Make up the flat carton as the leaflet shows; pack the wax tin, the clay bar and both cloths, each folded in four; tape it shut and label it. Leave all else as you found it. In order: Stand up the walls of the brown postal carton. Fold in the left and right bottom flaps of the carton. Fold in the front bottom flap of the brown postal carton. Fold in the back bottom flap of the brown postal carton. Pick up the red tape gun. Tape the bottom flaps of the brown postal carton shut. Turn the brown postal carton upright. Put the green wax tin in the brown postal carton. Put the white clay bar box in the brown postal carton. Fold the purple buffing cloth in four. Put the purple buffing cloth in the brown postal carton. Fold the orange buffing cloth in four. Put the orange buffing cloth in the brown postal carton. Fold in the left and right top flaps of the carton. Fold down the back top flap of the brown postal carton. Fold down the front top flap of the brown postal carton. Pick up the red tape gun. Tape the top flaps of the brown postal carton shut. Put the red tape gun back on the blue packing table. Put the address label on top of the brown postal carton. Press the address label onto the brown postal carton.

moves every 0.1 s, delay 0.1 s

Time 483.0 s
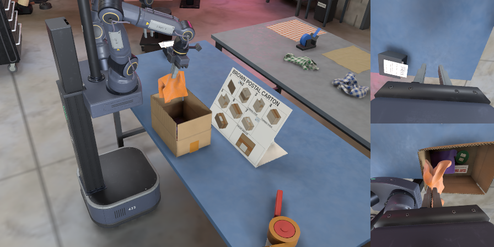C538 R491699590476597507549519415003e436611566 L447722756501600501412501452031e402609721

R495521505503500502500
R495520506503500502500
R496520506503500501500
R496520506503500501500
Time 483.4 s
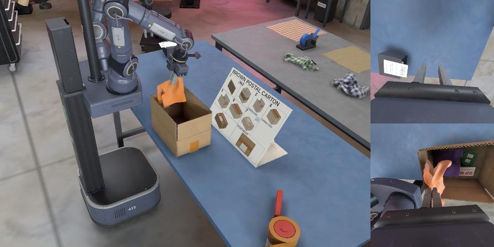C538 R489708593473596511548524416003e441609572 L447722756501600501412501452031e402609721

R495520506503500501500
R495520506503500501500
R495519506503500501500
R496518505
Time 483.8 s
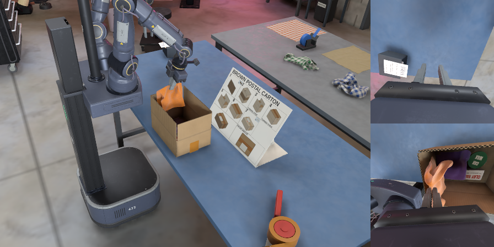C538 R488717595471595515548528417003e449607582 L447722756501600501412501452031e402609721

R496517505501500501500
R495517506
R495516506501500500500e518503519
R496516505
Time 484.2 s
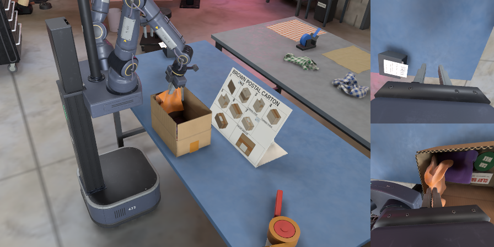C538 R486725598470594517547530417003e457607590 L447722756501600501412501452031e402609721

R497514503
R498512502
R499511501
R499509500
